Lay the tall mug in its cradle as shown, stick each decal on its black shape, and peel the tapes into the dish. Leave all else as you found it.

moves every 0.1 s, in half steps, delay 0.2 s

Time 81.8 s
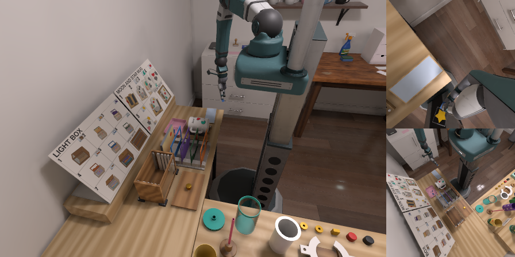C540 R544681538490555417531581550000t515541624i517552625m507545563e550540552

R538482502501578472500
R538480502501578472500
R538480500499578470500
R538480498497578470500
R538480496497578468500
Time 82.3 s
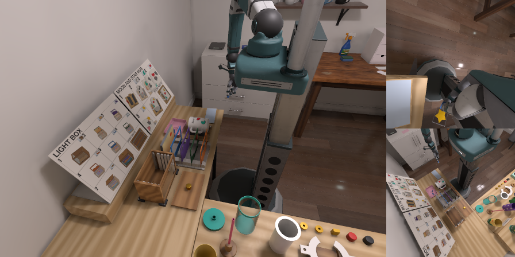C540 R554676541450564442574566509000t516541624i517552625m507545563e563533553

R536480497497576468500
R536480497497576466500
R536478495497576466500
R535478493495576464500
R534478495495576464500
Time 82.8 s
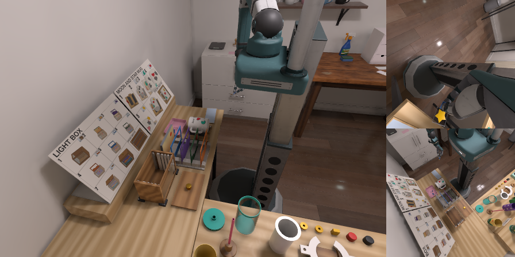C540 R565671541443580482575541448000t516541624i517552625m507545563e573526551

R534480495492576463500
R534480497492576463500
R526484498495558470500
R510492499497526486500
hold
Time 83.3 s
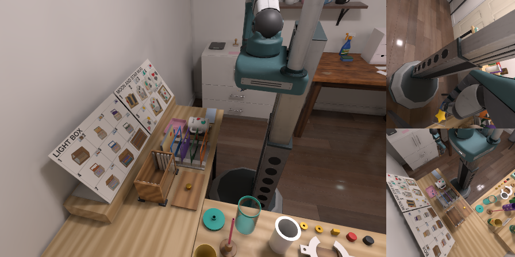C540 R576665541472595509532518407000t516541624i517552625m507545563e578521549

R498500500
R500500500500500500500
hold
B497500506
B492500518
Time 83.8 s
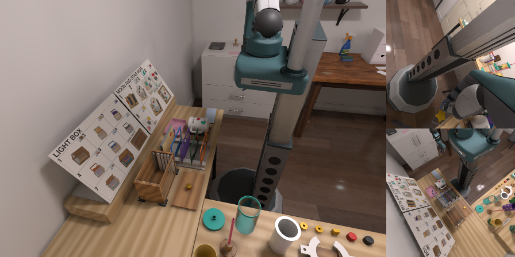C540 R577665541475596509526516405000t516541624i517552625m507545563e578521549

B485500532
B478499546
B473499557
R500500500t503511496 B470498564
R498500500 B467498569
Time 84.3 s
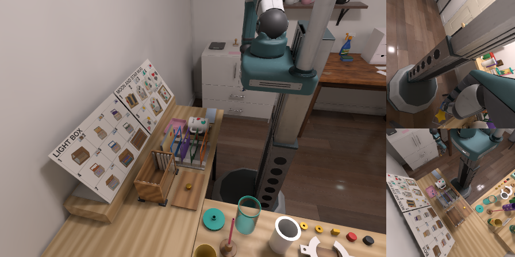C540 R576665537475596506537516409000t516541624i517552625m507545563e575522544

B466498572
B467498570
B469498566
B472498557
B477499547
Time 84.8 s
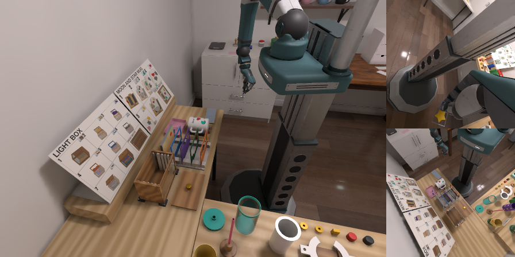C540 R575665528474597500560516422000t516541624i517552625m507545563e572521535

B483499534
R500500500 B490500521
B498500508
B508500504
R498500500 B520500507
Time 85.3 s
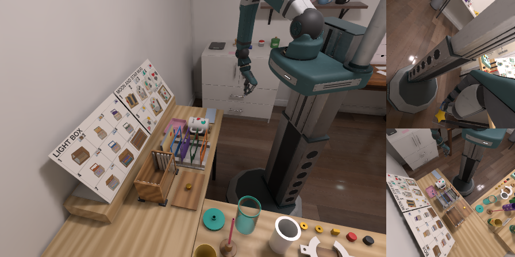C540 R576665524474596496570516431000t516541624i517552625m507545563e572521531

B533500512
B543500516
B551501520
B558501524
B562501523
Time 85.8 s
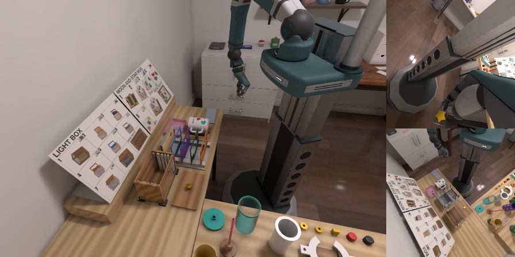C540 R558665519474596495573516433000t516541624i517552625m507545563e550521525

B564501523
B562501524
R500500500 B559501523
B552501520
B544501516
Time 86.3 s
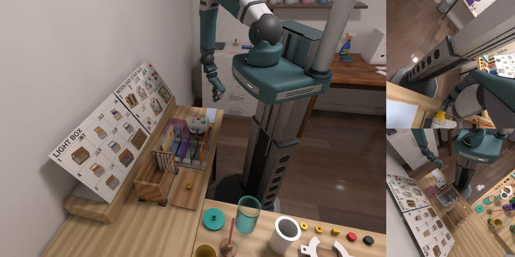C540 R520665505475597493578516440000t516541624i517552625m507545563e512521511

R504500502 B534501512
B522500507
hold
hold
hold
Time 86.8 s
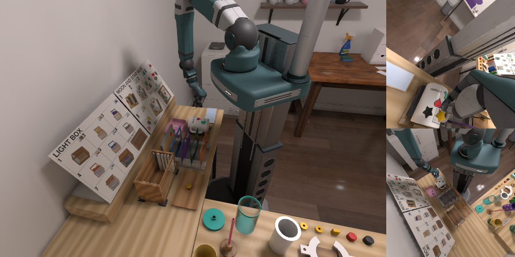C540 R499665496475597491581516444000t516541624i517552625m507545563e495522503

hold
hold
hold
hold
hold
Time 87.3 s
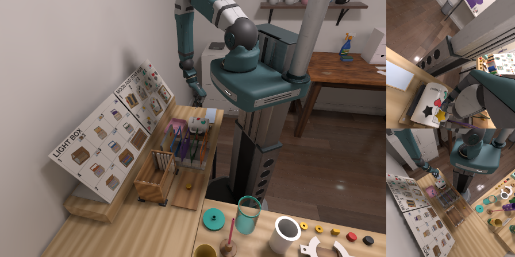C540 R500665497475597491581516444000t516541624i517552625m507545563e495522503

hold
R500504500
R504522502498498500500
R507542505496498502500
R507552507496496502500
